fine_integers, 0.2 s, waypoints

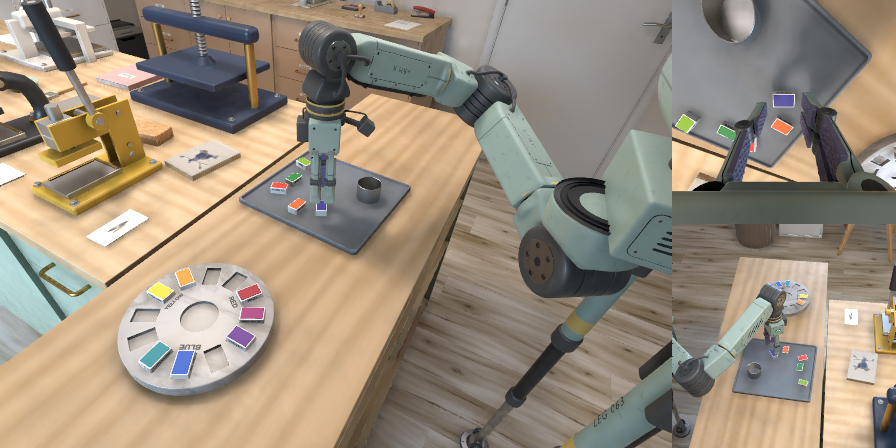R 655 2 67, 0 0 -100, -48 88 0, 44. Base. Camera 382 518 466, 32 -69 -64, -89 -46 5
65489,186,6693,7726,-30432,-7,4360,0,0,0

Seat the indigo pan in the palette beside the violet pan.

65489,186,4693,7542,-30456,-55,4360,-20,-28,-2
